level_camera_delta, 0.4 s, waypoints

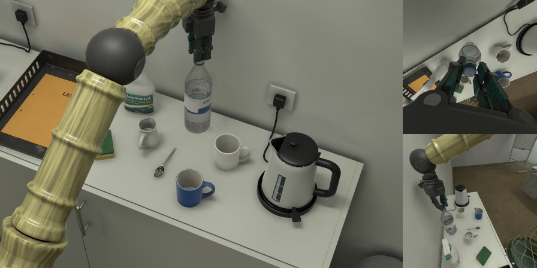R 27 1224 1306, 0 100 0, 36 0 -93, 27. Camera 1553, 2 77 63, 100 -3 0

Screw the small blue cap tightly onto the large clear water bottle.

R500508500500500500473
